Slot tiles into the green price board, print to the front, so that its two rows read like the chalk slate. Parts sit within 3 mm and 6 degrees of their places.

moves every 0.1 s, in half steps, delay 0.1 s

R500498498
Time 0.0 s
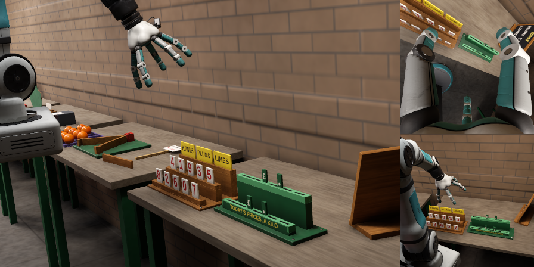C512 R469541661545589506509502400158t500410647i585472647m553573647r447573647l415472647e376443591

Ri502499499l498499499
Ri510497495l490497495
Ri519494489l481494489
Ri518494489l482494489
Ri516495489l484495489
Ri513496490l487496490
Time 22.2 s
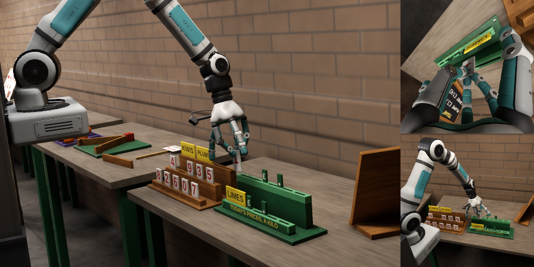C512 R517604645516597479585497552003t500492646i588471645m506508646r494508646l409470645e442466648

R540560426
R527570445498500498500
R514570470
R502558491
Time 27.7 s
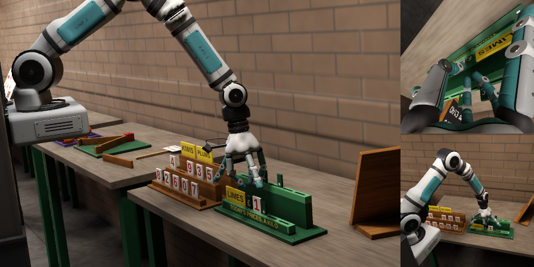C512 R521623635509599491586497551020t500482647i611464631m510514647r489514646l391465633e455478640

R441476588i503499497
R441482588500500500500
R443486590l498499498
R444492592
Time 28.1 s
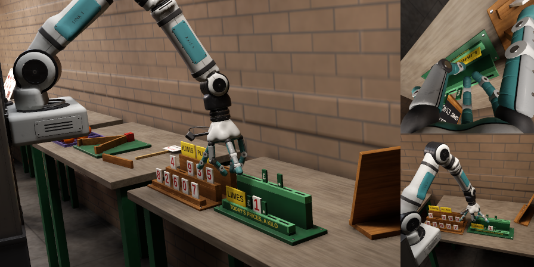C512 R509617654509599491586497551020t500482647i611464631m510514647r489514646l391465632e447471650

R446494591
R446496591500500500500l496499496
R446498591
R446500591
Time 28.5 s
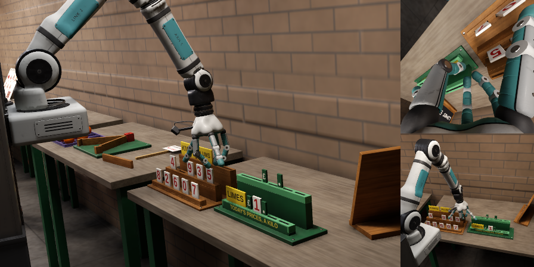C512 R497616674510599490586497551020t500482647i611464631m510514647r489514646l391464633e441467661

R446500591500498502500l498499498
R448498591
R448498591
R446498591500500500500l496499496
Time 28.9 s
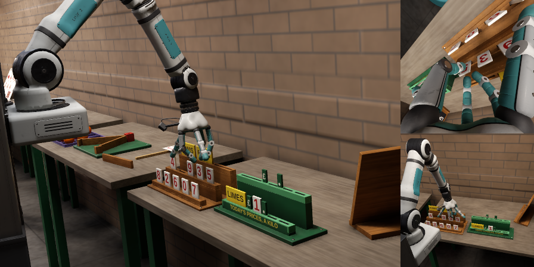C512 R486616694509599490586497551020t500482647i612464630m510514647r489514646l391465633e435467672

R446500591
R448500591
R450500592l498499498
R452500594
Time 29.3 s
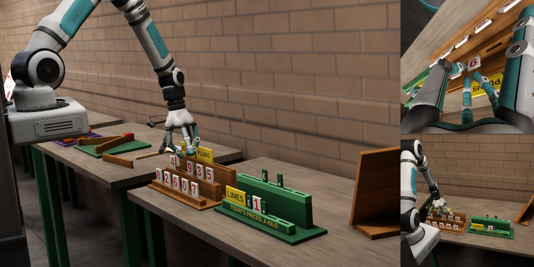C512 R475617714510599489586497551020t500482647i612464630m510514647r489514646l391465632e429469683

R454504593
R460508590l496499496
R470522572
R482534549
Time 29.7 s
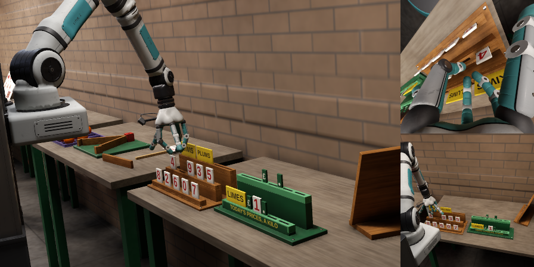C512 R466618735510599489586497551020t500482647i612464630m510514647r489514646l391464633e424473693

R490536522
R497528505
R499516496
R499506496
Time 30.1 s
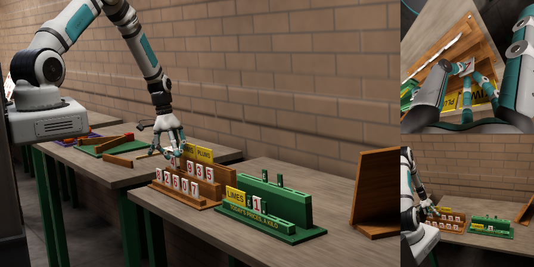C512 R463625742509599489586497551020t500482647i612464630m510514647r489514646l391465632e424480699

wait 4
R499498496
hold
R499498496
hold
hold
Rt500504500i501499499m498497500r502498500
Rt500505500m497496500r503496500
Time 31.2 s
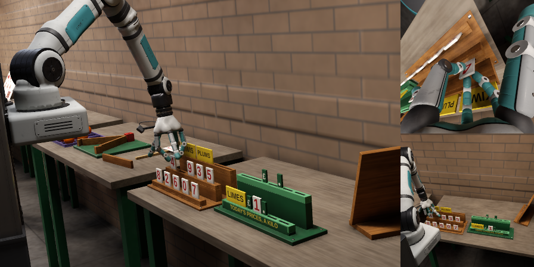C512 R463626742509599490586497551020t500482647i612464630m510514647r489514646l391465632e425480699

Rt500505500
Rt500505500i501500499m497496500r503496500
Rt500505500m497496500r503496500
Rt500505500m497496500r503496500
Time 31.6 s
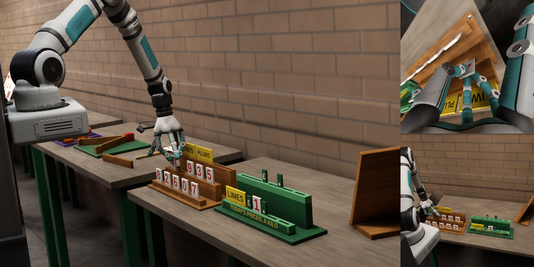C512 R463626742509599490586497551009t500488647i612463630m508510647r492511647l391465632e425480699

Rt500505500m496495500r503495500
R499498496t500505497m497496497r503496497l497499497
Rt500513491i499500501m492490492r508490492l499500499
Rt500521484i496501503m488484486r512484486l502501502
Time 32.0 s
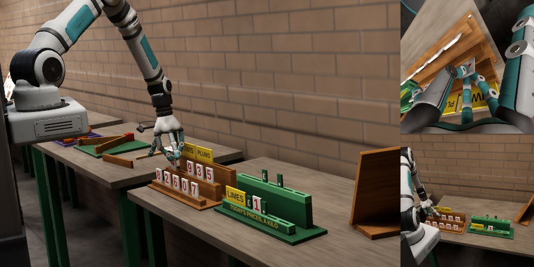C512 R463626742509599490586497551005t500490648i611464631m507508648r493509648l391465632e424480699

R500492498t500523483i493502505m487483485r513483485l505501504
R500480498i493502506l506502504
R499466494i494502505l506502504
R500450490i494502504l506502504
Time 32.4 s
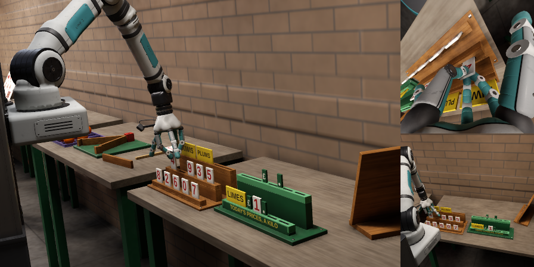C512 R464624741509599490586497551003t500492646i605466636m506508646r494508646l397466637e424479699

R504444472i496502503l506502504
R512448442l507502504
R521460416i501500499l506502504
R528472402500500502500l505502503
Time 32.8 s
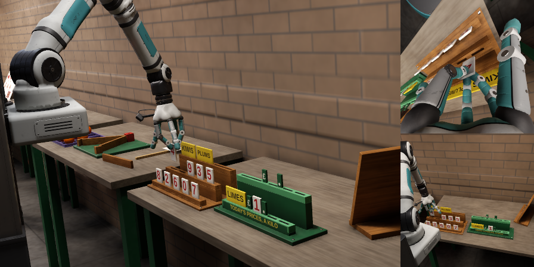C512 R465613733510599490586497552003t500492646i598469642m506508646r494508646l404469642e422471692

R535484396502500502500l505502502
R542490397l502501501
R546492398502500502500l502501501
R548494400l502500501
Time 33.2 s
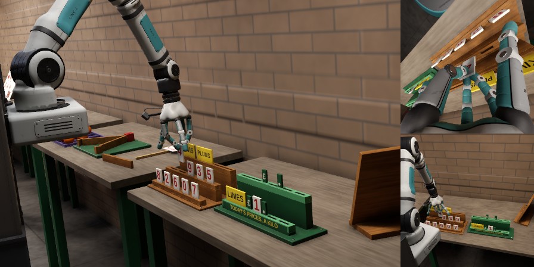C512 R473610712508599492586497552003t500492646i595469643m506508646r494508646l408471644e425464680

R550496399502500502500
R551498401
R553498403502500502500
R553498401502500502500
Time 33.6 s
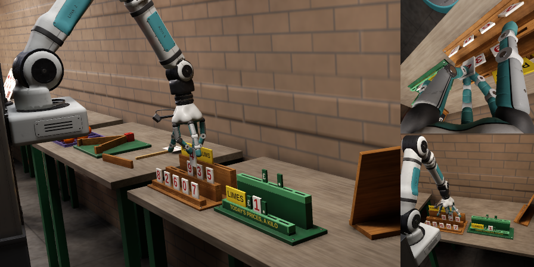C512 R484610691507600494586497552003t500492646i595470643m506508646r494508646l410471645e431462668

R553498401502502502500
R553498401502500502500
R553498403502500502500
R553498403502500502500
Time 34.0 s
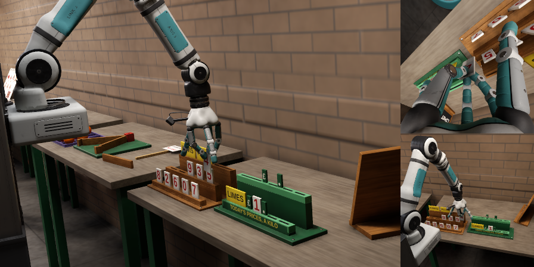C512 R496610670505600496586498551003t500492646i595470643m506508646r494508646l410471645e437463657

R553498403502500500500
R553498401502500500500
R553498401502500502500
R553498401502500502500
